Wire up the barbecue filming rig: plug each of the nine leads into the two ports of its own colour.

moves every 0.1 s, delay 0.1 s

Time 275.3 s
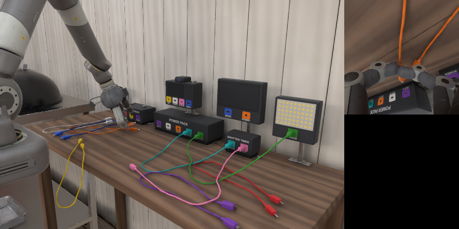C514 R452587542532594511491492599000t500484661i530626655m500502653r470616664e409451468

R497514484499511509500
R498516489499507506500
R499513495500504504500
R500507498
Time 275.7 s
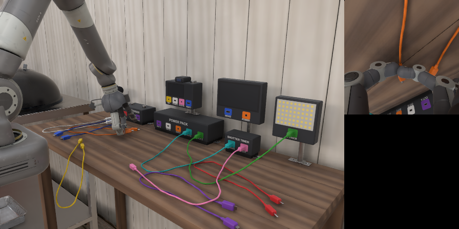C514 R450592535523597506507492599000t500484661i530626655m500502653r470616664e414452468

hold
R500501500m500493498r500509492
hold
R500501500m500493498r500509492
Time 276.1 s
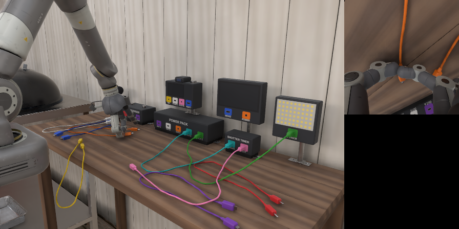C514 R450594535521598506509492599000t500484661i530626655m500503653r470617664e415453468

Rt500496497i500498501m500516508r500505496
Rt500492499m500524509r500504496
Rt500492499i500499501m500527510r500501499
Rt500494499m500521507
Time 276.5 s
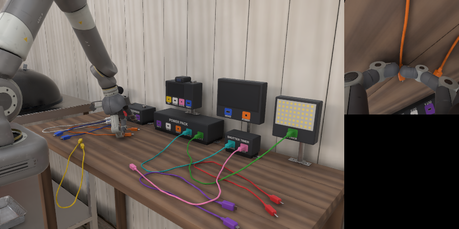C514 R450594534521598506509492599005t500482659i530624657m500511656r470624658e415453468

Rm500502500
Rm500494498
R500496500500500498500m500492498
R500489500500500494500
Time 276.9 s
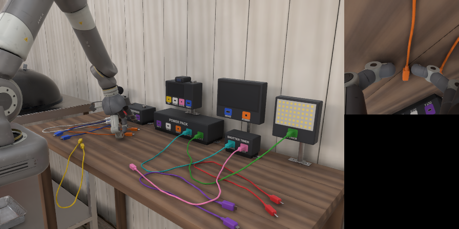C514 R450594535521598506509492599026t500477658i530625657m500526661r470624657e415453469

R501485500500501491500
R504486500499501490500
R506490500499501491500
R504496500
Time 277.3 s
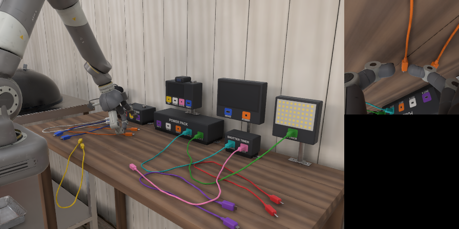C514 R451589535532595505508492599022t500476658i530625657m500522661r470624657e408451468

hold
hold
hold
hold
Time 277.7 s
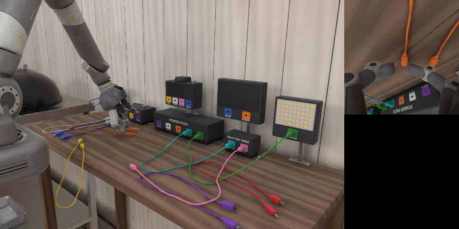C514 R452588535536593504509492599022t500476658i530625657m500522661r470624657e406450468

hold
R500500499
hold
R500500499
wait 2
R500506504
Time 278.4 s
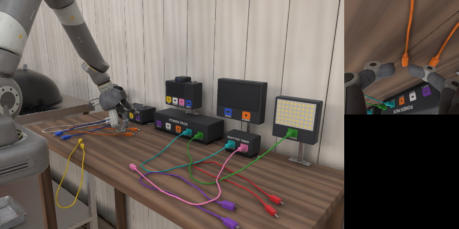C514 R452588534536593504509492599022t500476658i530625657m500522661r470624657e406450468

R501513508
R501515508
R500513505
R499509501
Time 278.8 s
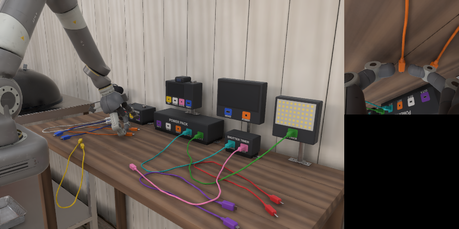C514 R453592537536593504509492599022t500476658i530625657m500522661r470624657e407453473

R500507500
hold
Rt500500501
hold
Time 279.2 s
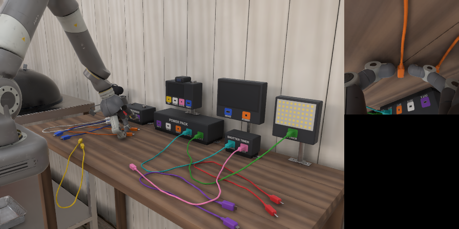C514 R452595537536593504509492599021t500477657i530625657m500522661r470624657e407455475

hold
Rt500502501m500495500
Rt500504501
Rm500494500
Rt500503501m500494500
Rt500503501m500494500
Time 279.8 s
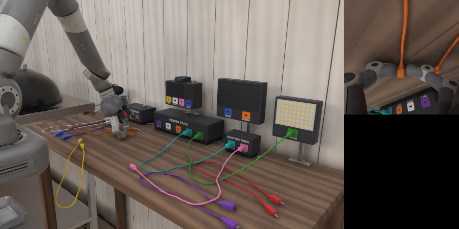C514 R452595537536593504509492599014t500480657i530625657m500517661r470624657e407455475

Rm500498500
Rt500507496i500498502m500485491r500497502
Rt500516489i500495504m500471478r500494505
Rt500523483i500491507m500463467r500493506
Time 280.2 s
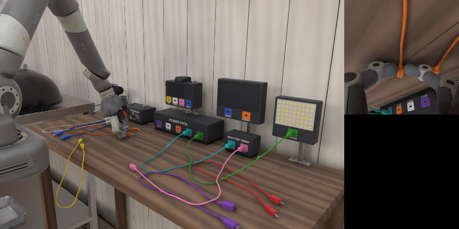C514 R452595537536593504509492599008t500482657i530624657m500513661r470624658e407455475

R500496500i500492506m500464469r500492506
R500490500t500524484i500492506m500462469r500492506
R500482500t500523485i500492506m500463471r500492506
R500477500t500520487i500492505m500467475r500492505
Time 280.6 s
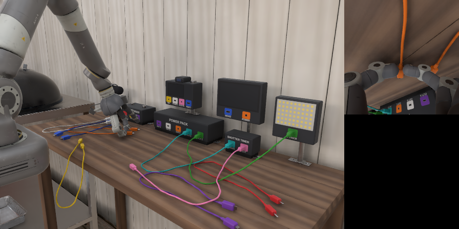C514 R452593537536593504509492599006t500483656i530615664m500512659r470614665e407454473

R500484500t500517489i500492505m500471479r500492505
Rt500514492i500492505m500476484r500492505
R501500500t500511494i500492505m500480488r500492505
Ri500492505r500492504
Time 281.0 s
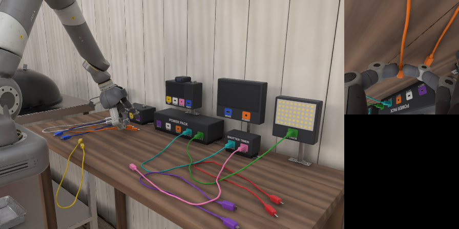C514 R452587537536593505509492599006t500483657i530606671m500512660r470605671e406451469

Ri500493504
hold
Ri500518489r500518489
Ri500523485r500524484
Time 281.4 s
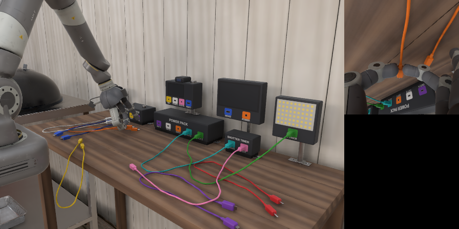C514 R453587537536593504509492599006t500482657i530597676m500512660r470597675e406451469

Ri500521485r500524484
Ri500513489r500515488
Ri500509492
hold
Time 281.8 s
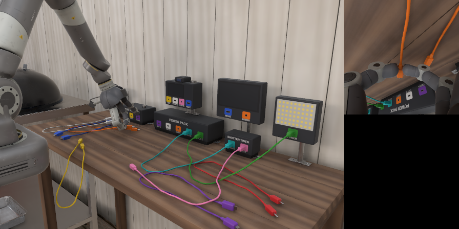C514 R453587537536593504509492599006t500482657i530618663m500512660r470623659e406451469

hold
hold
hold
hold
R497487495500499500500
